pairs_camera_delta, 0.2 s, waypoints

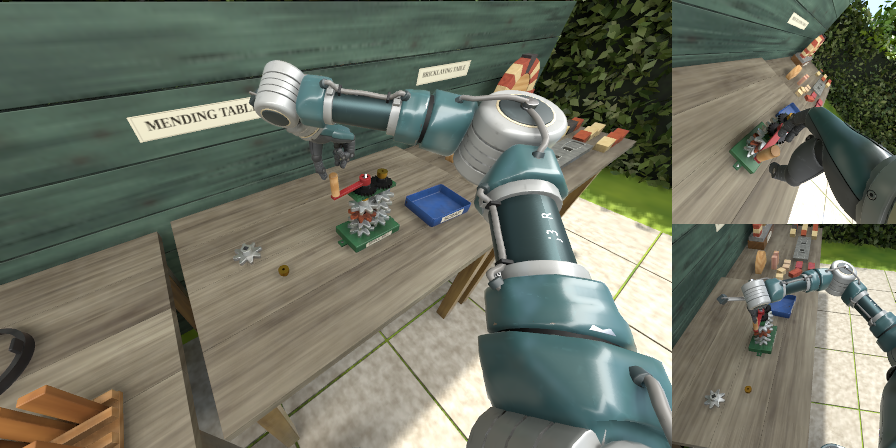R -9 -133 571, 10 68 72, 64 -60 48, 42, tips 15 18 124, 24 75 125, 6 75 125, -10 40 66, -22 39 59. Base. Head -23 42. Camera 576, 0 -74 -68

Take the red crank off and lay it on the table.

position x=+3 y=+19 z=+22 rotation rx=+0.3 ry=+0.7 rz=+0.3 grip=+1 thumb thumb_x=-1 thumb_y=-1 thumb_z=+0 ring ring_x=+0 ring_y=+1 ring_z=+0 little little_x=+0 little_y=+1 little_z=+0 | base forward=+0 left=+0 turn_left=+0.0 | head pan=-0.5 tilt=-0.1
